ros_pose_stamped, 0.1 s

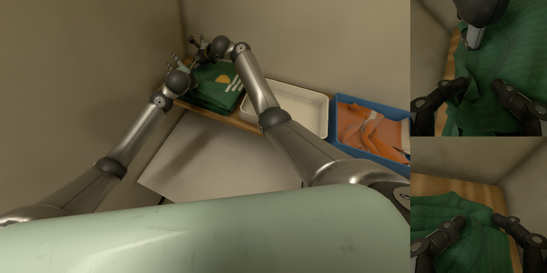R 843 -38 1230, 72 39 -58, 69 -53 50, 31, tips 0 -25 145, 23 103 129, 0 24 147, -23 99 132. L 703 1 1232, 84 -16 -53, -47 -70 -54, 30, tips 0 25 145, 23 -103 129, 0 -23 146, -23 -99 132. Base. Head -6 59. Camera 124 -8 1652, 51 -6 -86, -11 -99 0
right_pose: {position: {x: 0.8426, y: -0.0379, z: 1.2303}, orientation: {x: 0.745, y: 0.486, z: 0.456, w: 0.038}}
right_gripper: {position: 0.0309}
right_thumb: {thumb_x: 0.0000, thumb_y: -0.0251, thumb_z: 0.1445}
right_index: {index_x: 0.0230, index_y: 0.1026, index_z: 0.1288}
right_middle: {middle_x: 0.0000, middle_y: 0.0235, middle_z: 0.1468}
right_ring: {ring_x: -0.0230, ring_y: 0.0989, ring_z: 0.1325}
left_pose: {position: {x: 0.7026, y: 0.0010, z: 1.2322}, orientation: {x: -0.792, y: 0.368, z: -0.473, w: 0.119}}
left_gripper: {position: 0.0303}
left_thumb: {thumb_x: 0.0000, thumb_y: 0.0251, thumb_z: 0.1451}
left_index: {index_x: 0.0230, index_y: -0.1030, index_z: 0.1287}
left_middle: {middle_x: 0.0000, middle_y: -0.0229, middle_z: 0.1465}
left_ring: {ring_x: -0.0230, ring_y: -0.0990, ring_z: 0.1324}
base: {forward: 0.0000, left: 0.0000, turn_left: 0.000}
head: {pan: -0.110, tilt: 1.026}

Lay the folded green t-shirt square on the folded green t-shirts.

right_pose: {position: {x: 0.8427, y: -0.0380, z: 1.2302}, orientation: {x: 0.745, y: 0.486, z: 0.456, w: 0.038}}
right_gripper: {position: 0.0278}
right_thumb: {thumb_x: 0.0000, thumb_y: -0.0231, thumb_z: 0.1455}
right_index: {index_x: 0.0230, index_y: 0.1027, index_z: 0.1287}
right_middle: {middle_x: 0.0000, middle_y: 0.0195, middle_z: 0.1468}
right_ring: {ring_x: -0.0230, ring_y: 0.1030, ring_z: 0.1286}
left_pose: {position: {x: 0.7031, y: 0.0018, z: 1.2322}, orientation: {x: -0.792, y: 0.368, z: -0.473, w: 0.119}}
left_gripper: {position: 0.0264}
left_thumb: {thumb_x: 0.0000, thumb_y: 0.0219, thumb_z: 0.1449}
left_index: {index_x: 0.0230, index_y: -0.1032, index_z: 0.1285}
left_middle: {middle_x: 0.0000, middle_y: -0.0199, middle_z: 0.1465}
left_ring: {ring_x: -0.0230, ring_y: -0.1027, ring_z: 0.1288}
base: {forward: 0.0001, left: 0.0000, turn_left: 0.000}
